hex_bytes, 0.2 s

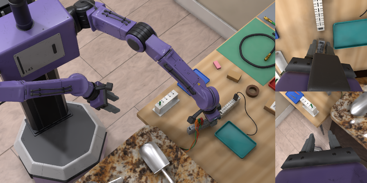R -104 1558 927, 61 79 6, 10 0 -99, 46. L 287 1665 917, 20 98 9, 43 0 -90, 33. Camera 1701, -1 84 54, 100 1 0

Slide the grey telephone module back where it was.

80080080080080080082E8028017FB800800800A21
